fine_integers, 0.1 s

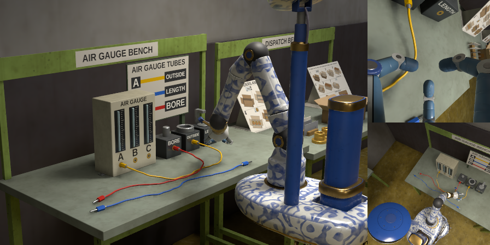R 519 -160 965, 53 -66 -53, -52 -75 41, 35, tips 0 -25 133, 22 13 133, -23 13 133. Base. Camera -986 1685 1671, 66 -71 -26, -73 -68 0
51878,-15984,96486,22657,-4463,9791,3521,0,-2543,13255,2173,1262,13277,-2270,1318,13302,0,0,0

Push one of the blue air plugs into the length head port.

49265,-15607,96219,22304,-6363,8660,3584,0,-2541,13255,2240,1229,13268,-2266,1324,13310,-7,1,0
